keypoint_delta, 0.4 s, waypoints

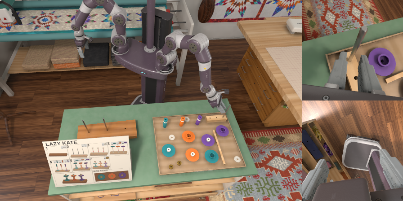R -479 990 1184, 0 100 0, 13 0 99, 94. L 497 1058 717, 64 72 -27, -38 -1 -93, 23. Base. Camera 2021, 2 80 59, 100 -2 0

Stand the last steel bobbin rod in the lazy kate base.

R499500500 L514503495501499500501500500 B500500500
